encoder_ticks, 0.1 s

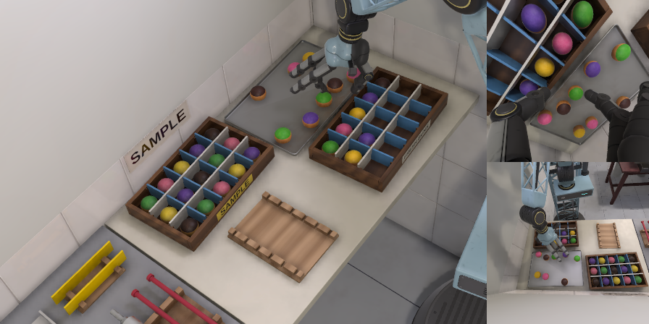R joints 7 23 -19 113 23 42 -70, 637 -193 109, 14 9 -99, 86 48 17, 63, tips 0 -45 176, 30 124 157, 0 42 178, -30 125 157. Torso joints 438. Base. Camera 39 1065 1508, 39 -51 -77, -87 -48 -13
2125,2305,1835,3338,2314,2527,1253,63,0,-45,176,30,124,157,0,42,178,-30,125,157,438,0,0,2048

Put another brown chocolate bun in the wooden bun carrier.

2116,2360,1794,3258,2298,2567,1299,63,0,-44,176,30,124,157,0,43,178,-30,125,157,438,0,0,2048
